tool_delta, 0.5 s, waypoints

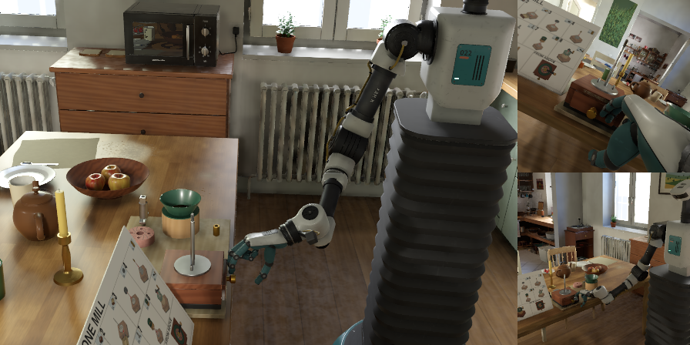R 4 853 1253, -40 87 -29, -91 -42 -2, 58, tips 15 9 124, 24 84 125, 6 79 125, -10 40 66, -21 39 60. Base. Camera 902, 2 41 91, 100 -4 0

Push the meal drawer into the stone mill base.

R504499479502500501537t500485500i500515500m500533498r500500500l500500500 B500500500
